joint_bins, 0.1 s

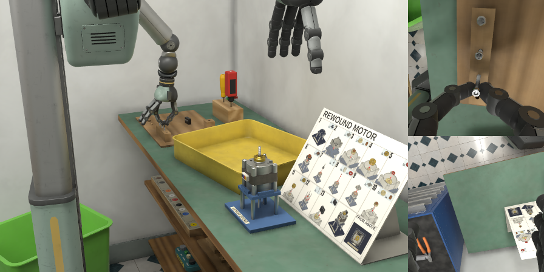R joints 7 133 -14 105 -73 40 13, 363 -558 1349, 0 0 -100, 0 100 0, 126, tips 0 -75 145, 23 74 147, 0 74 147, -23 74 147. L joints 68 82 -120 79 -45 6 -83, 278 630 881, -11 -1 -99, 99 12 -11, 0, tips 0 10 145, 23 -91 138, 0 -7 146, -23 -91 138. Torso joints 935. Base. Camera 13 -1437 1528, 19 93 -32, 98 -21 -3

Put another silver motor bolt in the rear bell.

128 128 128 128 128 128 128 255 128 128 128 128 128 128 128 128 128 128 128 128 134 134 133 136 118 124 127 0 128 128 128 128 128 128 128 128 128 128 128 128 128 128 128 128
